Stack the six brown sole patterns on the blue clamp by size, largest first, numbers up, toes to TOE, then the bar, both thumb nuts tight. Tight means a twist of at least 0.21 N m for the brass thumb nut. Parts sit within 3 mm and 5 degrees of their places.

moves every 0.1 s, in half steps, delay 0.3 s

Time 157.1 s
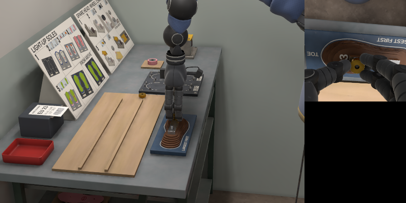C524 R516679629500600500464500407015t500481676i515517678m485519677e528555729

R502496497499588502500e500510507
R502496497500572500500
R501496498500542500500
hold
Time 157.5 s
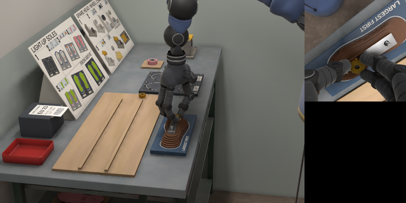C524 R516679628500600500414500450014t500481676i515517678m485519677e528557729

hold
Rm500494498
Rt500505498i500496499m500497499
R500494500500494500500t500499500i500501500m500501500
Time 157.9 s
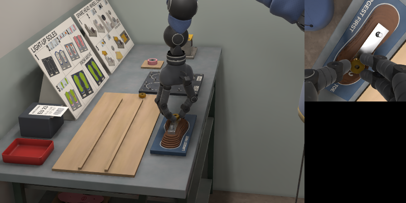C524 R516679628500600500406500467015t500481676i515517678m485519677e528557730

R500494500500484500500t500498500i500502500m500502500
R502494501500468500500t500498500i500503500m500503500e504496505
R502494501502442501500t500497500i500503500m500504500
R500494500502418501500t500497500i500503500m500502500e503492502
R501496498500406500500i500502499
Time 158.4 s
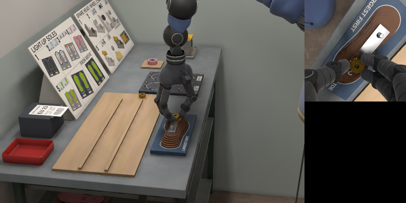C524 R516678629501600500410501456019t500478676i515520678m485521677e528557730

R498496499500402500500e506496506
R498498499500402500500t500499500i500502500
R499498497500404500500t500499500m500501500e503494502
R501498498500404500500t500499500
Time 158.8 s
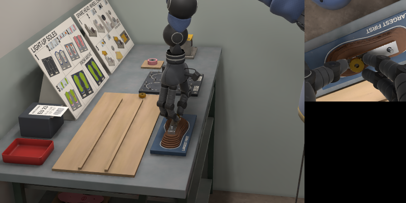C524 R516678629500600500454500411025t500476676i515523677m485523677e529555730

R499496497502402501500t500499500e503492499
R499496497502402501500
R499496497500402500500e503494499
R500498496500402500500
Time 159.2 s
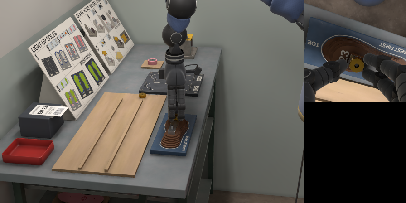C524 R515678629500600500522500402027t500475676i515524678m485524677e529553729

R500498496500400500500e501494498
R500498496500398500500
R500496496500398500500e504492498
R503498495502400501500
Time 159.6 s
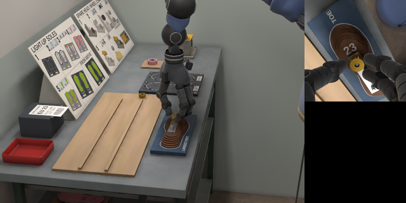C524 R515678628500600500575500434027t500474676i515524678m485524677e529552728

R503498495502400501500e502492497
R503498495500400500500
R504496498500398500500e503494502
R505496496500398500500
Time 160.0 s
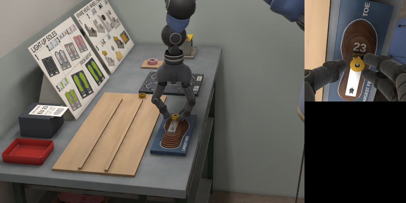C524 R515678628500600500599500510027t500474676i515524678m485524677e530549726

R505496496500398500500e503492499
R505498496500400500500
R505498499500400500500e506492501
R505498499500400500500
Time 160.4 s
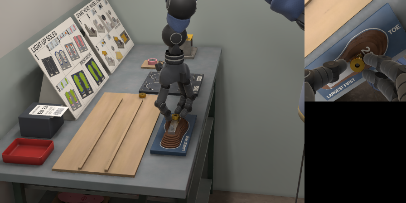C524 R515678627500600500567500574027t500474676i515524678m485524677e530547725

R505496499500398500500e505492499
R505496499500398500500
R505498499500400500500e504494500
R506498501500400500500
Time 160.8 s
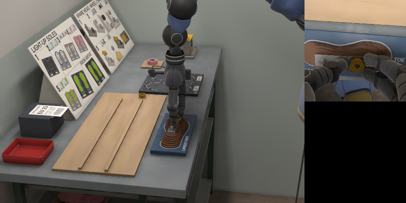C524 R515678627500600500510500600027t500474676i515524678m485524677e531546724

R504498500500398500500e504494500
R504498500500398500500
R504498500500402500500e504494500
R503500502500414500500
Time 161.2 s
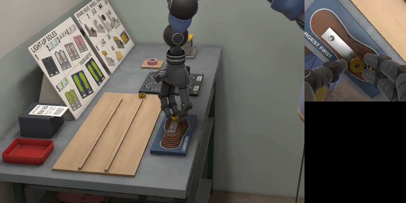C524 R516678628500600500433500575027t500474676i515524678m485524677e532543724

R502500501502430501500
R503500499502458501500
R503498499500484500500
hold
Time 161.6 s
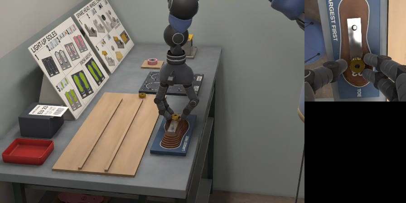C524 R516678628500600500404500527027t500474676i515524678m485524677e532542723

hold
R502498497500502500500t500504500i500496500m500497500
R502498497500508500500
R502498497500526500500t500504500i500495500m500496500e501502503
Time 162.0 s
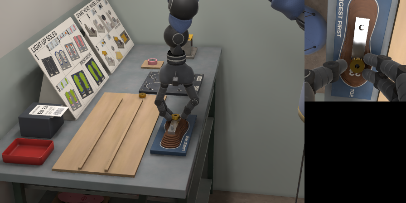C524 R516678628500600500401500514027t500474676i515524678m485524677e532542723

R503496499500548500500t500504500i500495500m500496500
R502496497500572500500t500504500i500495500
R502498497500590500500t500505500i500501500m500500501e495512504
R502498497500598500500t500503499i500497499m500498499
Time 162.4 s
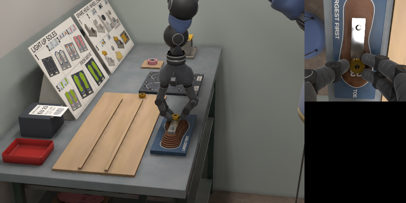C524 R516678628500600500405500532019t500479676i515520678m485521678e532542723

R500498496502598501500t500507497i500494498m500494498
R499498497500598500500t500511495i500489496m500490496e496514507
R499498497499598502500
R501498498499598502500t500511496i500489496m500490497
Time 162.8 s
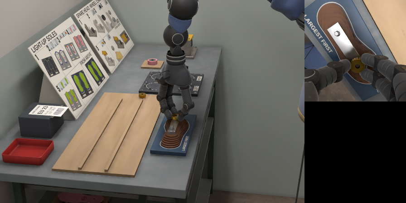C524 R516678627500600500446500584016t500481676i515519678m485520678e531544724

R501496498500598500500e497512505
R501496498500598500500
R501496498500598500500
R501496498500598500500e498512508
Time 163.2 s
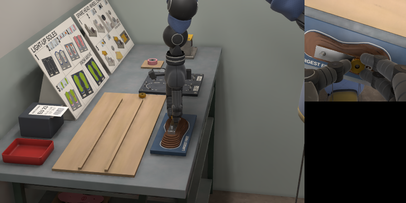C524 R515678627500600500514500599014t500481676i515518678m485519677e531546725

R501498498500598500500
R501496498500598500500e499510506
R501496498500598500500
R501496498500598500500
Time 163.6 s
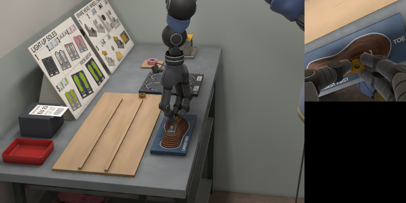C524 R515678628500600500575500566014t500481676i515518678m485519677e530548726

R501496498500598500500e498514508
R501496498500598500500
R503496499499598502500e501510510
R503496499499598502500
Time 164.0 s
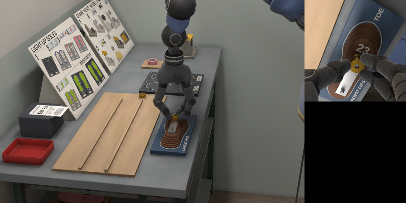C524 R515678628500600500599500510014t500481676i515518678m485518677e530550727

R503496499500598500500e499512509
R503498499500598500500
R503496499500598500500e499512506
R503496499500598500500
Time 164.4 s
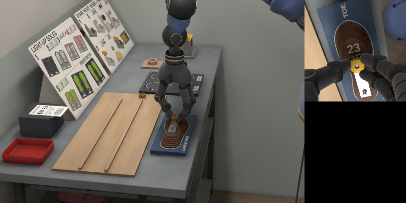C524 R515678629500600500577500436014t500481676i515518678m485519678e529552728

R504496498500598500500e499510509
R504496498500600500500
R504496498499600502500e500510507
R504496498499598502500
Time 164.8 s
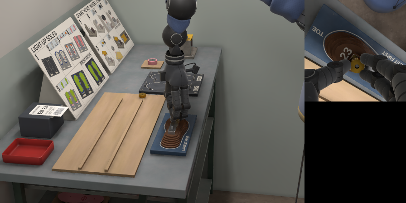C524 R515679629500600500526500403014t500481676i515518678m485519678e529553729

R504496498500598500500e500510507
R504498498500598500500
R502496497500596500500e499510506
R502496497500586500500
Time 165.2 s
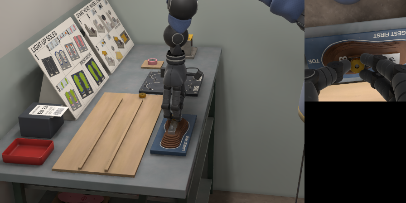C524 R516679629500600500448500414014t500481676i515518678m485518678e528555729

R504496498499572502500
R503496499499542502500
hold
hold
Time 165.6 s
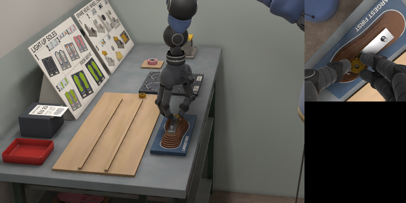C524 R516679628501600500411501455014t500481676i515517678m485518678e528557729

Ri500491497m500492497
R501498498t500506498i500496499m500496499
R501498498500496500500t500499500i500501500m500501500e503496499
R503498499500484500500t500498500i500502500m500502500
R502496501500468500500t500497500i500503500m500503500
R500496500500440500500t500497500i500504500m500504500
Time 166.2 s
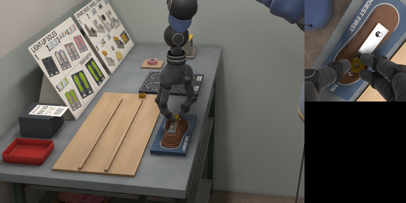C524 R516679628500600500406500467015t500480677i515518678m485519678e528557730

R500494500502418501500t500496500i500505500m500505500e503496502
R500496500502404501500m500503500
R501496498502402501500t500498500i500502500e503492499
R500498500500400500500
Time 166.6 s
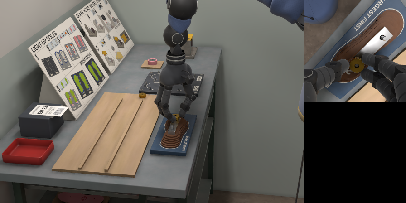C524 R516678629500600499416500446021t500477677i515521678m485522678e528557730

R498496499500400500500t500499500e504494500
R498498499501402498500
R500496496502402501500e502492497
R500498496502400501500
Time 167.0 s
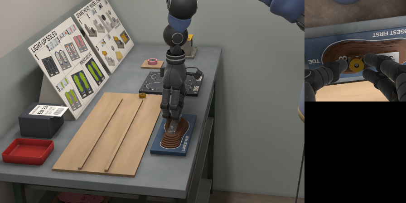C524 R515678629500600500480500402028t500474677i515525678m485525678e529555730

R500496496500400500500e503492499
R499498497500402500500
R499496497500402500500e503494499
R502498497502400501500
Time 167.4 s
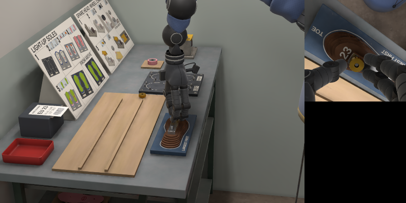C524 R515678629500600500541500409028t500474677i515525678m485525678e529553728

R501496494502400501500e502492497
R503498495500400500500
R503498495500402500500e503494499
R502498497500402500500
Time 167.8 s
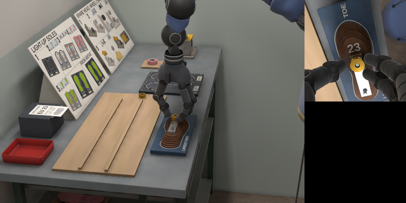C524 R515678628500600500594500467028t500474677i515525678m485525678e529550727

R503496495500400500500e503490495
R505498496500400500500
R505496496500402500500
R505498499500402500500e504494498
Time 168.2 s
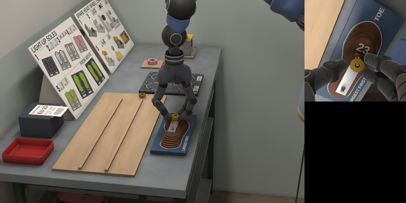C524 R515678628500600500596500528028t500474677i515525678m485525678e530549726

R505498499500400500500
R505498499500400500500
R506496497500402500500e504494500
R505496499500402500500
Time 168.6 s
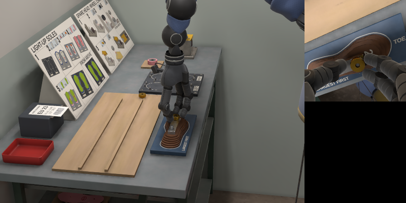C524 R515678627500600500553500584028t500474677i515525678m485525678e530547725

R505496499500400500500e504490500
R504500500500400500500
R504500500500400500500e504494500
R504500500500408500500
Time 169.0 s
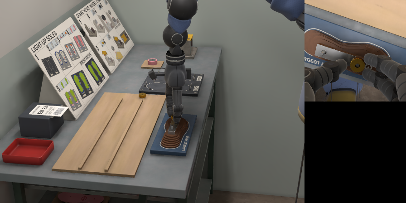C524 R516678627500600500485500599028t500474677i515525678m485525678e531545724

R504498500500420500500
R503498502500444500500
R503498499500474500500
hold
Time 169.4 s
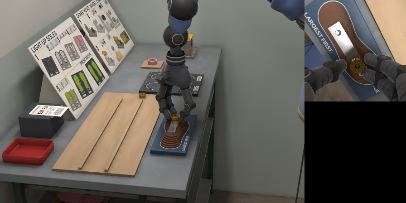C524 R516678628501600500420501560028t500474677i515525678m485525678e532543723

hold
hold
Rt500505500i500495500m500496500
R502498501502508501500
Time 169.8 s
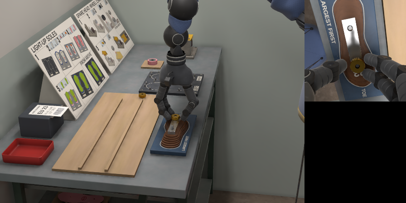C524 R516679628501600500410501544028t500474677i515525678m485525678e532543724

R501498498502526501500t500505500i500495500m500496500e499498502
R502498497499548502500t500505500i500499500m500496500
R502498497499572502500t500505500m500496500
R501498498500590500500t500503499i500497499m500498499e496514507
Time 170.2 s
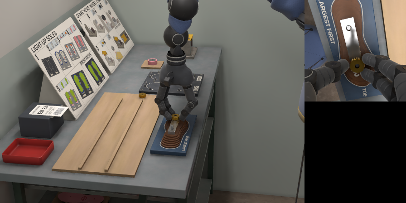C524 R516679628500600500414500551020t500478677i515521678m485521678e532543723

R499498497500598500500t500508496i500491497m500494497
R500498496500600500500t500514494i500487496m500490496e496512507
R498498496499600502500t500516493m500489496
R490498497501602503500i500484495e496512507
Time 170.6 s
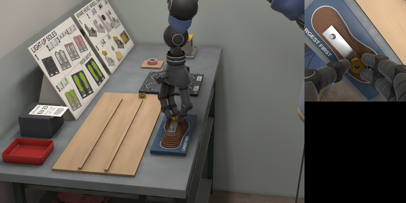C524 R516679628500600500450500586018t500480677i515520678m485520678e531544724

R485498498501606503500t500518493e496512507
R482498499501606503500i500483494m500499500e498510508
R484498500501606503500i500484494m500499500e498512508
R488498505503604502500e497512505
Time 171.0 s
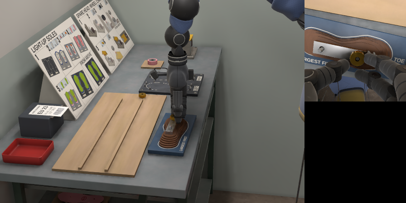C524 R517679627501600500526500597009t500484675i515522679m485509674e530547724

R489498507504604500500e497512505
R491500511505604496500e496514507
R495500513504604493500e496518514
R500500516503604495500e501522522
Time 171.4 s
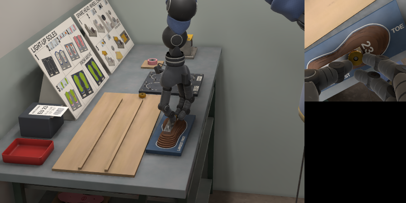C524 R515679626502600500584499554008t500484675i515521679m485509674e529549724

R503500518502602497500e504524528
R508500518501602498500i500486495e507524527
R512500516501600498500e506522529
R515500514503588499500e503518518
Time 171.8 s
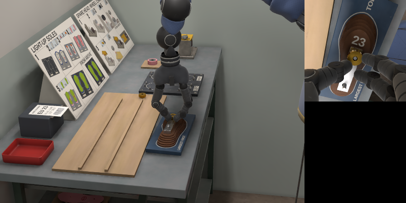C524 R513679626505600499600495492008t500483675i515520679m485509674e529551726

R517500510505570503500e499510506
R518500506505544503500e497504498
R517500503503520499500
hold
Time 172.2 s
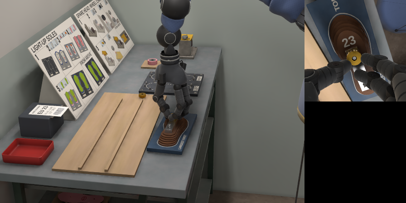C524 R513679628502600496574496433009t500482676i515519678m485508674e530554731

hold
R509500501t500513495i500489496
R504498500t500506498i500495498
R504496500t500499500i500501500
R505494499t500498500i500501500m500502500
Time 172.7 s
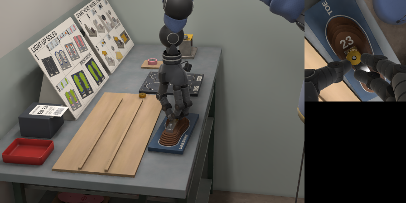C524 R513679628501600498564497424009t500482676i515518678m485508674e530554730

R505490499t500497500i500502500m500504500
R506482501t500497500i500504500m500505501
R509476501t500494500i500506500m500510502
R509474501t500494500m500511503
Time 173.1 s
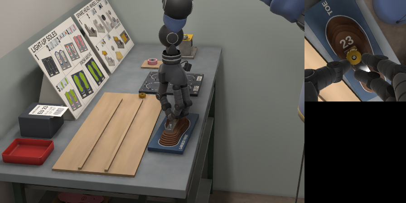C524 R513678628501600498564497423012t500480676i515520679m485509674e530554730

R505482499t500496501m500510503
Rt500499500
Rm500504501
hold
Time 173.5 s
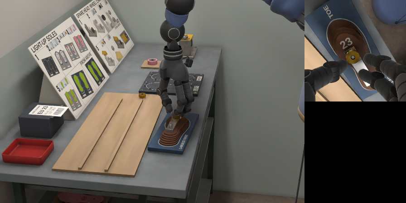C524 R515674629502600498564497423027t500473676i515525678m485520676e531552731

R503498499502496501500
R505498503503472502500
R505498507504442505500e504490498
R504500509502420504500e508490502
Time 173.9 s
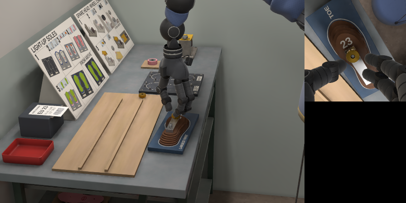C524 R515674629502600498564497423030t500473676i515526679m485525678e531552731

R502500508502408501500e508496507
R504504505500404500500
R503506499500402500500e501500503
R502508497500408500500
